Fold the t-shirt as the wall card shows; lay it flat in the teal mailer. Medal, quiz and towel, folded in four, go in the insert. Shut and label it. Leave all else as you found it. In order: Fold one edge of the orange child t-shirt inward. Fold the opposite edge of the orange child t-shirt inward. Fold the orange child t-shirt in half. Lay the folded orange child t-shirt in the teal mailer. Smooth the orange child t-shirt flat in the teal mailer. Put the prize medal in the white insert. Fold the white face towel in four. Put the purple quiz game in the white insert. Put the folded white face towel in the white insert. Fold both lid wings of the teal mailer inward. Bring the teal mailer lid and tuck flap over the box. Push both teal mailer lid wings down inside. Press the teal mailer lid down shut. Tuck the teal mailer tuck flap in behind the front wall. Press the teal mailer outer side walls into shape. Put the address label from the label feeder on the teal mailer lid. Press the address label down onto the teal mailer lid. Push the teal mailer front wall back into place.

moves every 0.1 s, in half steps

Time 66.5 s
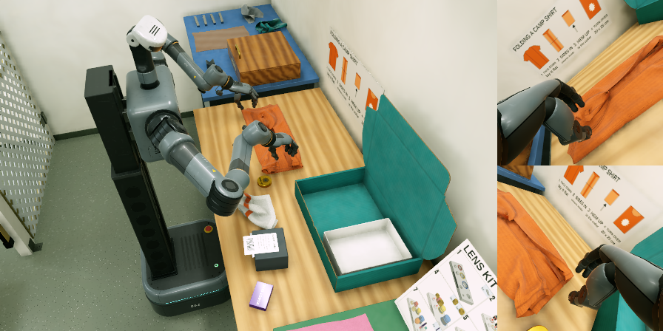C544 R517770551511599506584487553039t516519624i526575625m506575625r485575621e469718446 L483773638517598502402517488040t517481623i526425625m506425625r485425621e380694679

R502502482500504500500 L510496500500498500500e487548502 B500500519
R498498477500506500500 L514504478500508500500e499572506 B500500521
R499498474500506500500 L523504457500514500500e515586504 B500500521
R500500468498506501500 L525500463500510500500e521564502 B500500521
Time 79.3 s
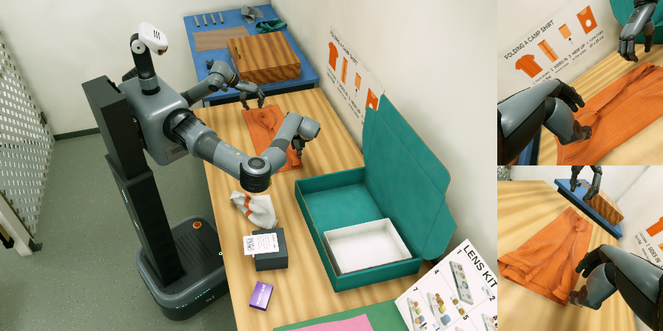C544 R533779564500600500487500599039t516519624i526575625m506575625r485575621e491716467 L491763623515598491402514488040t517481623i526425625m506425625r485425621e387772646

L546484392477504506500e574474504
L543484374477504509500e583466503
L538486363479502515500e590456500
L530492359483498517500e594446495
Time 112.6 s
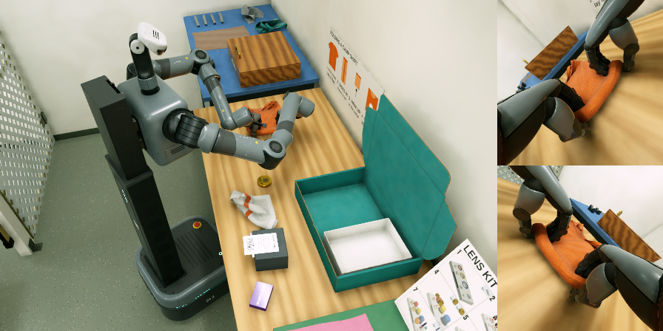C544 R523793624494599511447487584031t517524623i526570624m506572624r485572621e505743520 L491794616504599512476513404029t517475624i526430624m506429624r485429621e430722654

Rt500505499i500499500m500499500r500495500 Lr500501500
R501510502t501510498i500496499m500497500 Lt500499500m500499500r500504500
Rt501517496i499491498m500495499 Lt501491499i500503500m500501500r500505500
Rt502521493i499488497m500493498r500498500 Lt501483496i499507499m500504499
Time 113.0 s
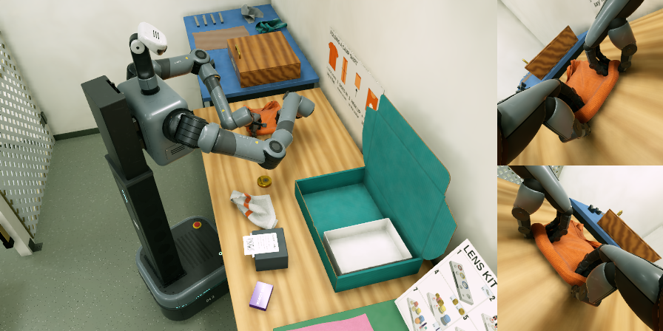C544 R522793624493599511447487584019t517534622i525567624m506570624r486567621e505743520 L491794616504599512476513404028t517474623i526431624m506430624r486432621e430722654

Rt501514495i499490498m500495499r500498500 Lt502478493i499511497m500506498r500503500
Rt501509497m500495499r500497500 Lt502480493i499512497m500507498r500503500
R504510495t501505499m500496500 Lt501489496
Rt501508498i499491498m500495500r500498500 L500508500t501490497i499510498m500506500r500503500
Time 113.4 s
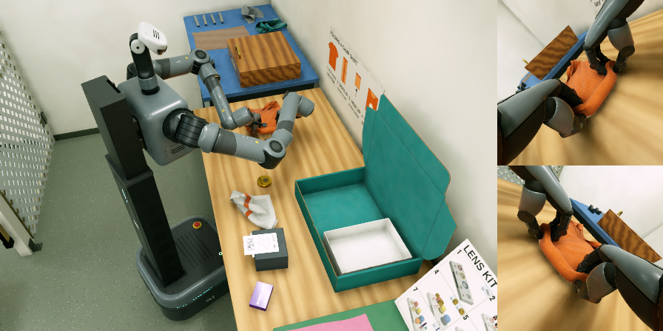C544 R522793624493599511446487583008t518541620i525564624m506567623r486564621e505743520 L491794617504599512477513404006t518458619i525436623m506434623r486436621e430722654

R503510498t501507498r500498500 Lt501491497
Rt501511496i499489497m500494499r500497500 L499510498t502488496i499512497m500507499r500503500
Rt501510496 L499510498t501490496i499511497r500503500
R505510497t502516494i499486496m500492498r500498500 Lt501488495m500507498r500503500
Rt502516493 Lt501489496i499511497r500503500
Rt502518492i499485495m500492498r500498500 Lt502484493i499514496m500508498
R503510498t502519491i499484494m500491497r500497500 L499508498t502482492i499515495m500509497
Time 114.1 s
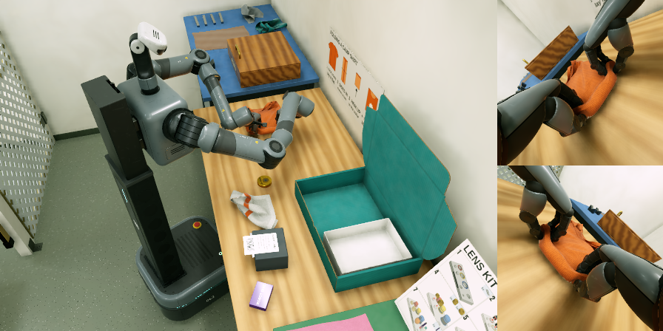C544 R522793624493599511447487583006t518542620i525563624m506565624r486561621e505743520 L491794617504599512477513404005t518458620i525437624m506436624r486440621e430721654

Ri499483494 Li499516494
L500510500t502481491m500509497r500502500
hold
Rt503519491m500491497 L499508498
Lm500509497
Li499516494
L500510500
Lm500510497
L499508498
hold
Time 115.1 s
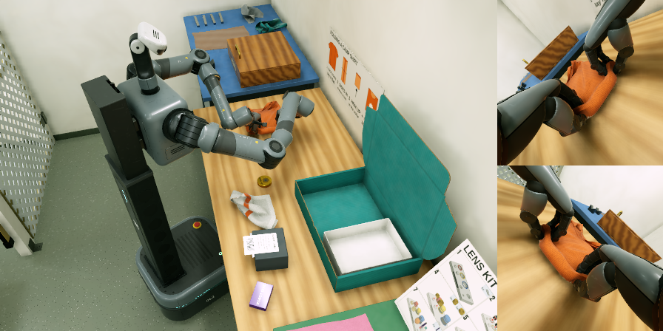C544 R522793624493599511447487584005t518542620i525563624m506564624r486559621e505743520 L491794617504599512477513404004t518458620i525438624m506437624r486442621e430721654

Lt503480491
Li499517494
hold
Lr500502500
Lm500510496
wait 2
R503502500 L498502501
R504492502 L498492504497500502500
R503476508496500498500t503520491 L497476507
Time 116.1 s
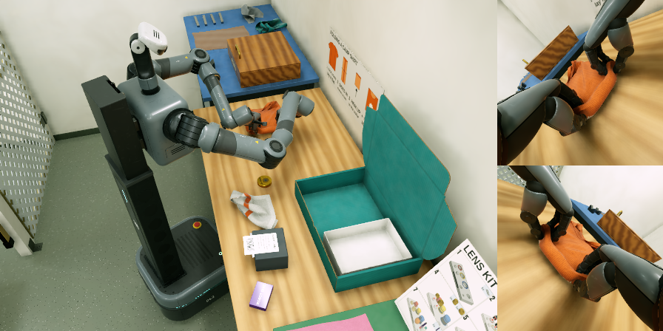C544 R522792624493599511447487584005t518542621i525563624m506564624r486559621e505743520 L491793618503599511476512404004t518458621i525438624m506437624r487443621e430721655

R501458512495500496500i499483494r500499500 L498460511497500502500
R497448517496500498500m500492497 L496448515496500501500
R496442518496500498500m500491497r500498500 L494444516496500501500e488454518
R496442518t503521490i499482494 L496442518e493436515
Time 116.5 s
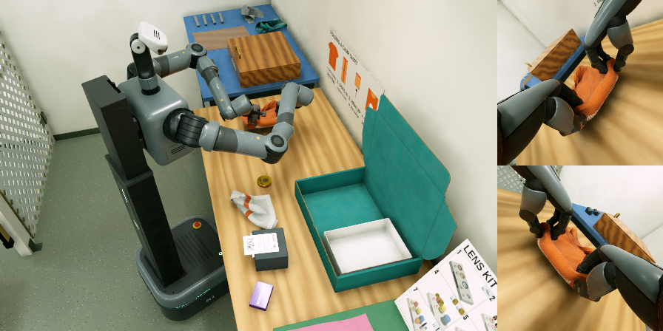C544 R522784627495600508447491584005t518542621i525563624m506563624r486559621e507738523 L491784620502600509476509403004t518458621i525438624m506437624r487443621e427714659

R497442517497500500500e504490509 L496444518498500501500e489442513
R497444517498502501500e509476516 L496444518e486442512
R497442520500502500500t503522490m500491497 L496442518e486440508
R498444521 L492442520501502502500e481454511
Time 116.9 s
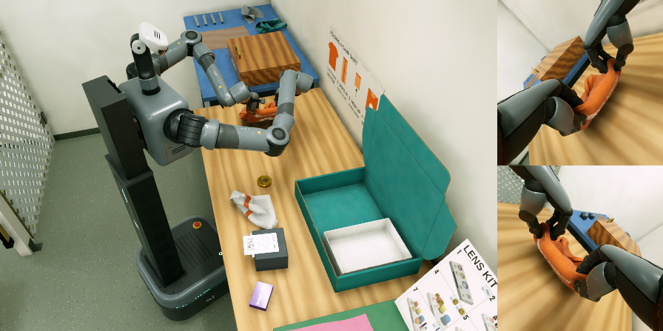C544 R521769631495600506447492585005t518541621i525562625m506562624r486558621e509733526 L490770624502600508476508403004t518458621i525438624m506437624r487443621e424701662

R497446520500504500500i499482493r500499500 L493446522501504502500e475452513
R498444521500506500500t503523489m500491496r500498500 L495446523500504500500e473444510
R497444520500504500500i498481493 L493446522500504500500e471448508
R496444515500506500500 L493444522500506500500m500510496e468464513
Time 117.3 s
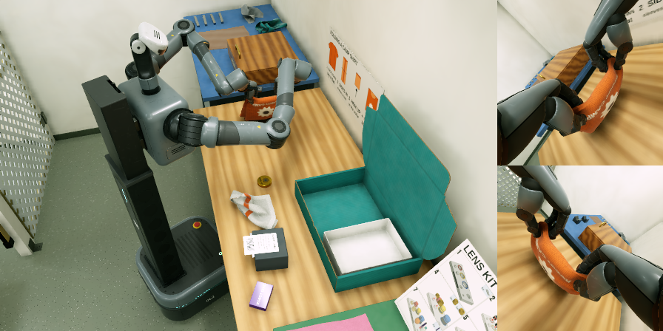C544 R521757636496600506450492586005t518542621i525562625m506562625r487557622e509727530 L488758629502600508473508404004t518458621i525438624m506437624r487443621e418690664

R498444511502508499500 L493444522498508501500e466474514
R498442504502510499500 L492442520500510500500e463474514
R496438498500514500500 L494438519502514499500e460474513
R496434491503520500500m500490496 L491436519503520500500e453470514
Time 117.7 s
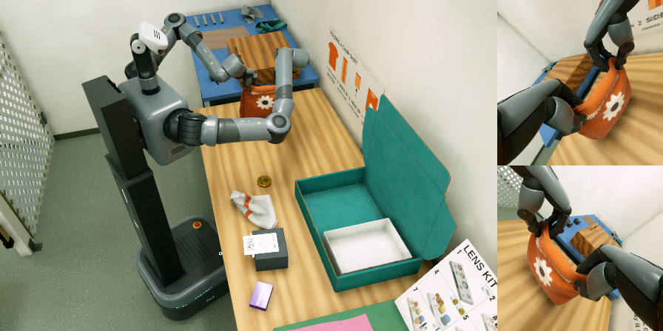C544 R520744637496600507457492590005t517541621i525562625m506562625r487556622e511722530 L487745634503600508465508407004t518458621i525438624m506438624r487443621e409684667

R494434487506524501500 L491434519504524499500
R491436484506528501500 L492436516503528498500
R491442484504530502500 L493442515503530498500
R490454485504530502500 L495454513503530498500e451500517
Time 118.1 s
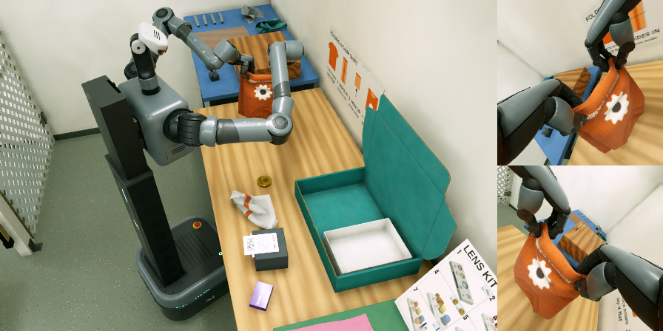C544 R518730634497599511476488596004t516541621i525562625m506562625r487556622e512718524 L485731638506599510447511416003t518457621i525438624m506438624r487443621e398680670

R490466485503528500500 L495466511503528498500
R490476483503526500500 L497476507503526498500
R490478483503526500500 L498480504500526497500
R489480481503526500500 L500480503500526497500
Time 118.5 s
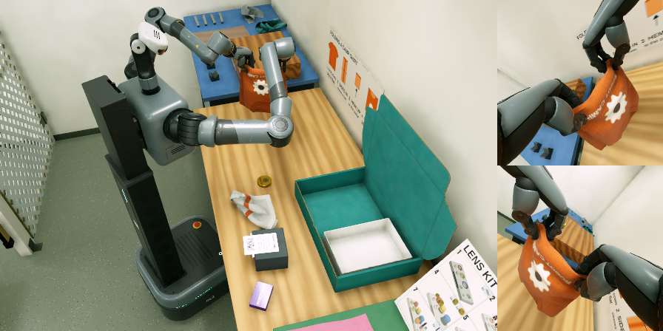C544 R516724630500599514497486599004t515541621i525562625m506563625r487556622e512716517 L485725639510599510431514429003t519457621i525438624m506438624r487443621e389680673

R487482482503526500500 L501482504502526496500t502480490
R489484481502526499500r500499499 L501484504500526497500
R488484479502526499500 L501486504502526499500
R485486479502526499500 L502486503502528499500
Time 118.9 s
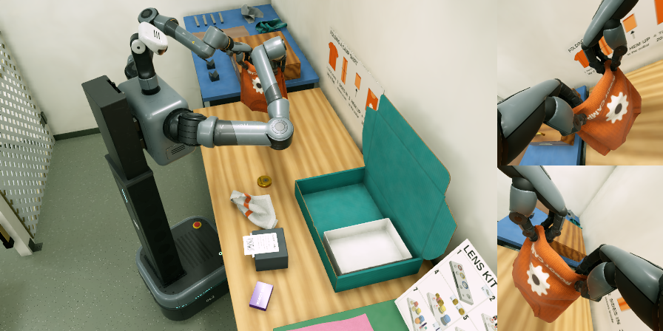C544 R514720626503599516517484597004t515541621i525561625m506563625r487556621e512714512 L485721640513599509419516444003t519457621i525438624m506438624r487443621e382681674

R487488478502526499500 L502486503500528497500
R487488478502526499500 L503488505499526496500
R487490478502526499500 L503490505500526497500
R484492477503526498500 L505492504500526497500
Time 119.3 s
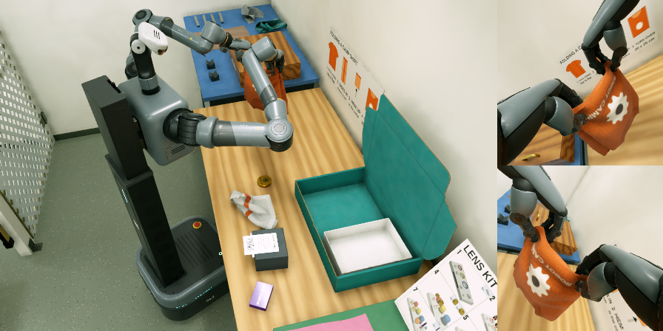C544 R511718621507598517536482592004t514542621i525560624m506563625r487556621e512712508 L486719641517598507409518462003t519457620i525438624m506438624r487443621e376682675

R485494476502526499500 L507494503499526498500
R487494478500524500500 L507496503499524498500
R487496482502520499500 L506496501499520498500
R491498487502514499500 L504498502499514498500
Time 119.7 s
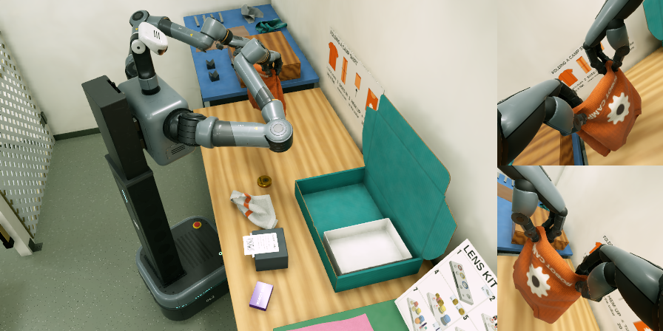C544 R508717616511598517552480583004t513542621i525560624m506563625r487556621e512711506 L487718642519598504404519479003t519457620i525438624m506438624r487443621e372684675

R493500490499510498500 L501500502499508498500
L500500500500504500500i499518494
L500500500e496494498
Re500492497
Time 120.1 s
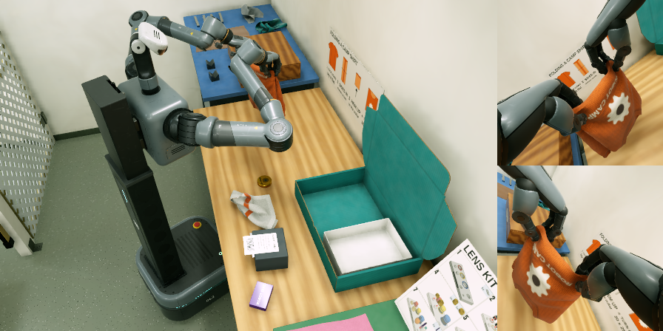C544 R507717615512598516555480581004t513542621i525560624m506563625r487556621e512711506 L488718642519598503403520483003t519457621i525438625m506438624r487443621e371683675

Rt507524489 Lt501479490m500510496r500501500
hold
hold
hold
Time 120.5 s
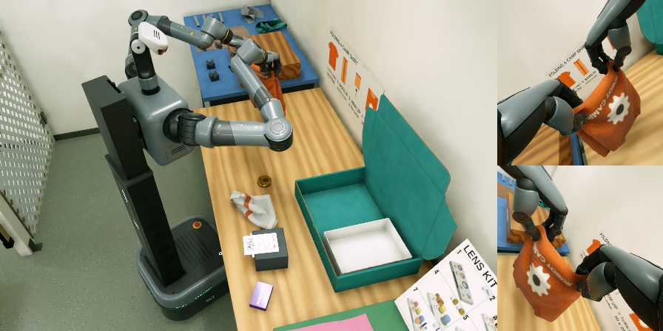C544 R507717615512598516555480581003t513542621i525560624m506563625r487556621e511710506 L488718642519598503403520483003t519457621i525438625m506438624r487444621e371683675

Ri499483493
Rr500498500
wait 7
L500498500
R500490500e499492498 L500490500e497492500
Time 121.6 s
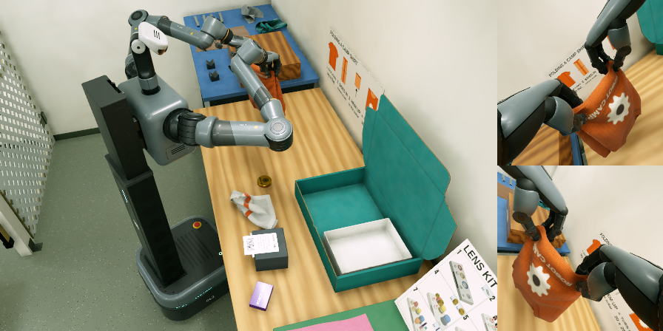C544 R507717615512598516555480581003t513542621i525560624m506563625r487555621e511710506 L488718642519598503403520483003t519457621i525438625m506438624r487444621e372683675

R500474500e500478500 L500474500e497478500
R499462498e500468500 L498464501e498468501
R499464498e500464497 L497466500e498464501
R499480498e500476497 L499480498e498476501
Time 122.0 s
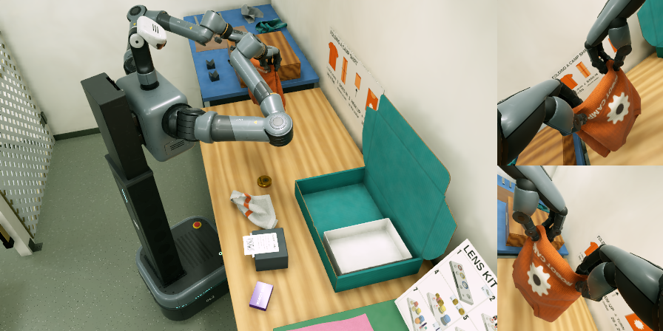C544 R507710615512598516555480581003t513542621i525560624m506563625r487555621e511703506 L488711642519598503403520483003t519457621i525438625m506438624r487444621e371677675

Le498490501
hold
hold
R500498500
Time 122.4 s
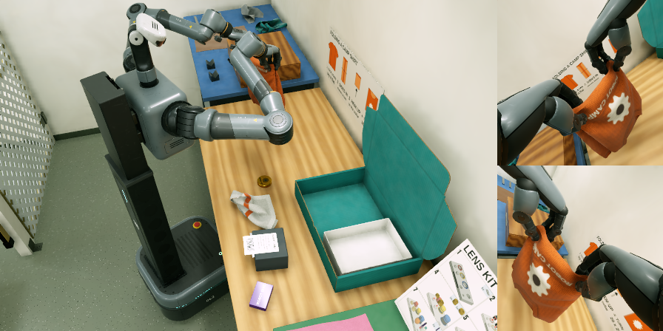C544 R507709615512598516555480581003t513542621i525560624m506563625r487555621e511702506 L488710642519598503403520483003t519457621i525438625m506438624r487444621e371675675

hold
B500500501
B497500504
B492500512
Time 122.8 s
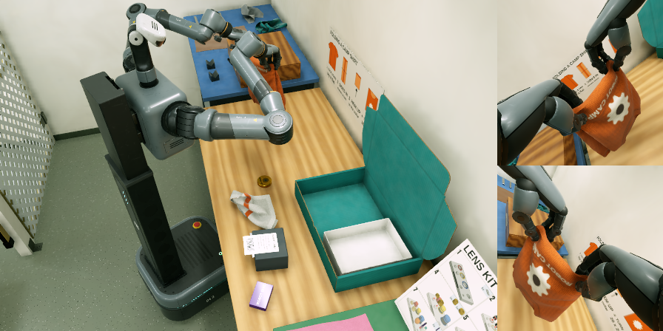C544 R507709615512598516555480581003t513542621i525560624m506563625r487555621e511702506 L488710642519598503403520483003t519457621i525438625m506438624r487444621e371675675

B485500522
L492496499 B479499532
R492496499 L490496500500500497500 B472499540
L493496500 B467499547
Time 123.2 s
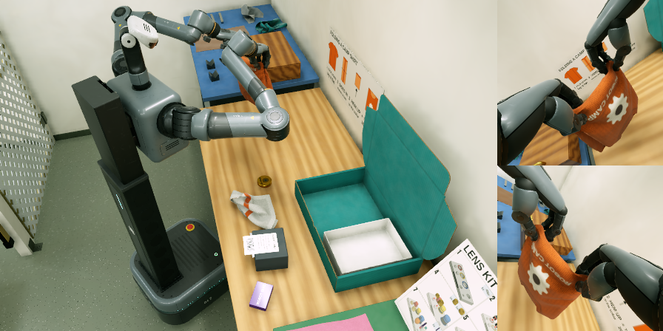C544 R494709620510598517547480586003t513542621i525560624m506563625r487555621e508702511 L472710645519598505405520474003t519457621i525438625m506438624r487444621e352675667

R497498500m500489495 B462498553
R499498498 Lt502479490 B457498560
B453497565
L496498498 B450497570
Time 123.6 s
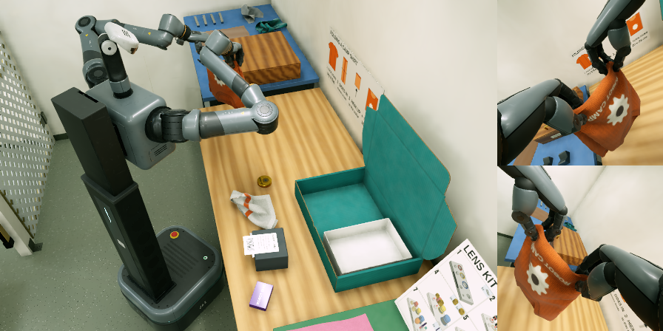C544 R466709626507598519532480593004t514542621i525560624m506563625r487555621e499702521 L440710646519598508412520458003t519457621i525438625m506438625r487444621e318676647

B446496576
R496498498 B444496577
B443496580
B442495580
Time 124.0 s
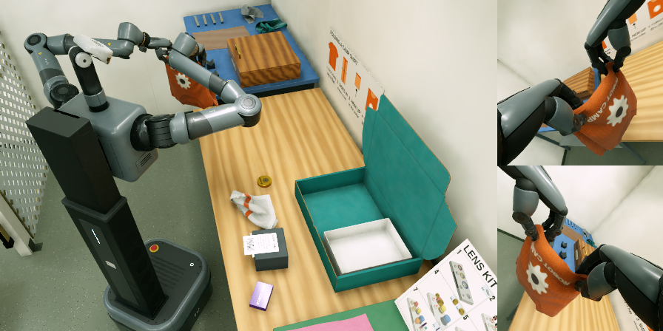C544 R427709625503598520509480598004t515542621i525560624m506563625r487555621e484702532 L397710639516598512424520438003t518457621i525438625m506438625r487444621e279676611

B442495580
B442495578
L500498497 B445496575
R504500499 B447496573
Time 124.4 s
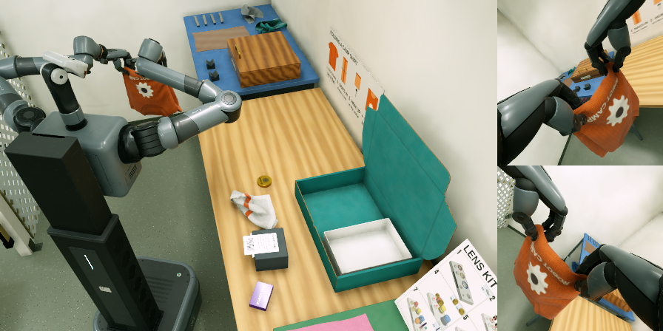C544 R389709614498598520485480597004t515542621i525560625m506563625r487554621e467702538 L356710620513598516441521422003t518458621i525438625m506438625r487444621e249676564

B450496569
B452496565
B457497558
Lm500511496 B462497551
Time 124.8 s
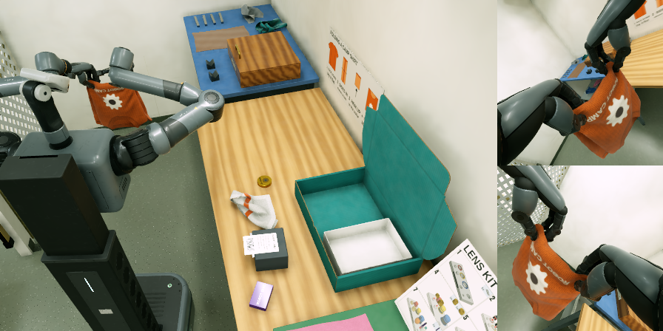C544 R360709599494598519465480592004t516542621i525560625m506563625r487554621e452702540 L327710598509598518459521411003t517458621i525439625m506438625r487444621e233676521

R504500502 L504500502 B467498544
Li499518493 B473498536
Lr500501500 B479499527
R502502503 L503502505 B484499520
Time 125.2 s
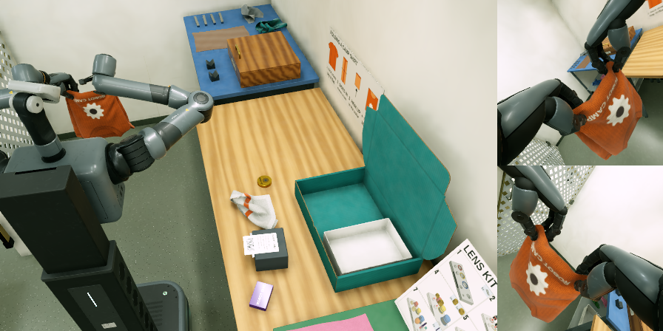C544 R345709587492598519455480587004t516542621i525560625m506563625r487554621e444702540 L312710582507598519470521407003t517458621i525439625m506438625r487444621e228676495

R502502503 Lt503478489 B491499512
R504500502
B500499498
B500499491
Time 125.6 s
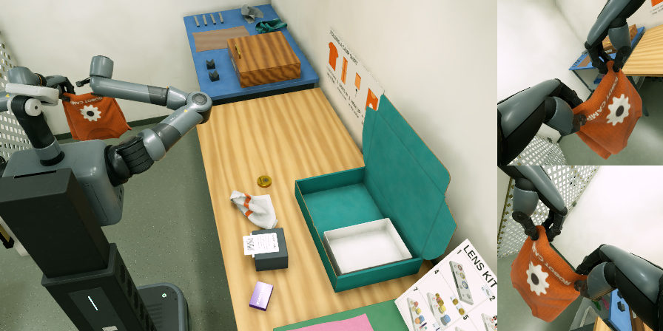C544 R344709584491598518453480586004t516542621i525561625m506563625r487554621e443702538 L311710580507598519471521407003t517458621i525439625m506438625r487445622e228676491

B500499483
L502498496 B500499474
R504498499 B500499468
L506498501 B500499461
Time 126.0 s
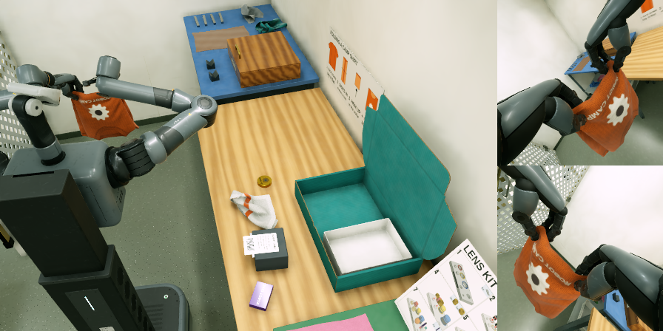C544 R354709584493598519460480589004t516542621i525561625m506563625r487554621e449702531 L321710582508598519464521409003t517458621i525439625m506438625r487445622e232676500

L504500502 B500499455
B500499449
R500500497 B500499444
B500499439
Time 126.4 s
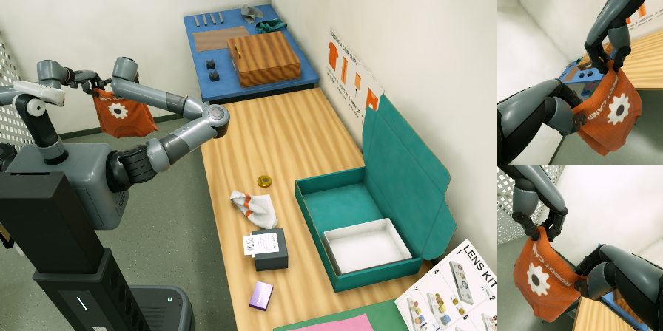C544 R374709582496598520474480594004t515542621i525560625m506563625r487554621e461702515 L341710585511598517451520415003t517458621i525439625m506438625r487445622e241676518

R503500498 L502498499500502500500 B499499434
B499499429
B500499425
B500499422
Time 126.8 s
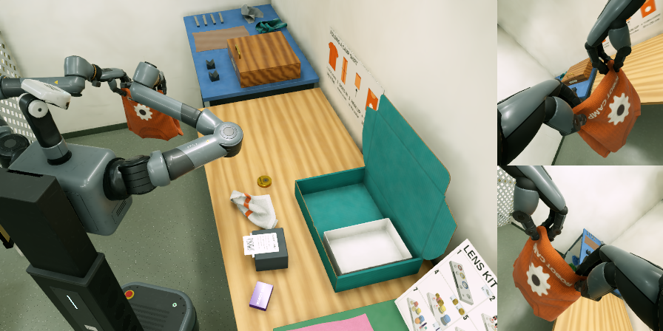C544 R402709574500598520494480598004t515542621i525560625m506563625r487554621e472702490 L370710583515598514433520428003t517458621i525439625m506438625r487445622e257676539

L502500499 B499499421
B499499419
B499499416
B499499416
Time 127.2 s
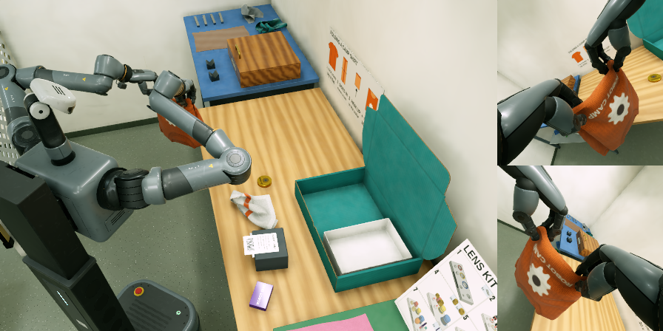C544 R430709557505598520518480596003t514542621i525560625m506563625r487554621e478702458 L402710574518598510418520447003t518458621i525439625m506438625r487445621e282676559

B499499416
B499498416
B499498417
B498498419
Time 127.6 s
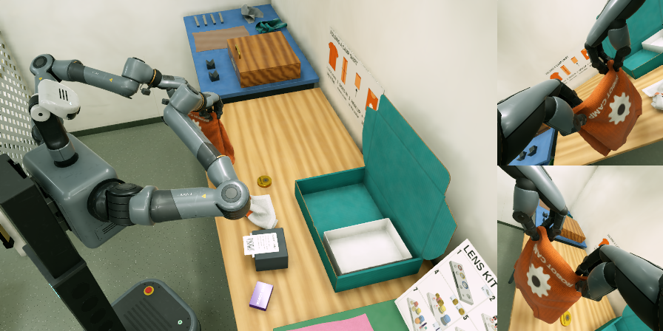C544 R452709537509598518539480590003t514542621i525560625m506563625r487555621e475702426 L428710559519598506408520466003t518458621i525439625m506438625r487445621e311676572

B498498421
B499498423
B499498427
B498498433
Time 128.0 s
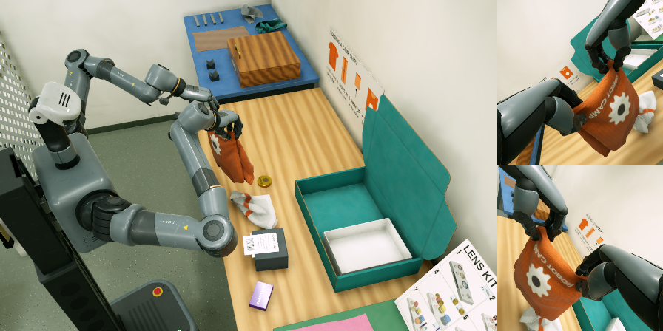C544 R471709506513598515561480576003t513542621i525560624m506563625r487555621e466702397 L454710535520598501402520492003t518458621i525439625m506438625r487445621e341676578

B498498438
B498498441
R498498501 B498498447
L498500501 B498498453
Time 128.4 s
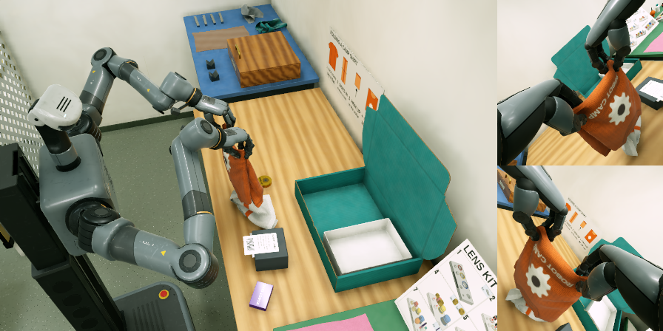C544 R479709484516598512574480564003t512542621i525560624m506563625r487555621e455702377 L467710514520598497403520509003t518458621i525439625m506439625r487445621e363676577

B499498459
B499498465
B499497472
B499497479
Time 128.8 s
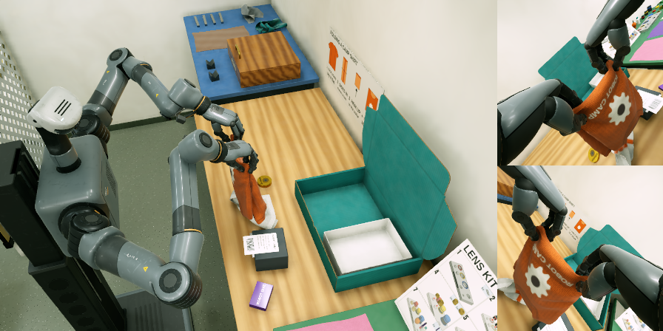C544 R482709469517598511581480556003t512542621i525559624m506563625r487555621e446702366 L473710501520598495404520520003t518458621i525439625m506439625r487445621e377676575

R497498502 B499497486
R498500504 L498498504 B499497493
B504497498
B515497500
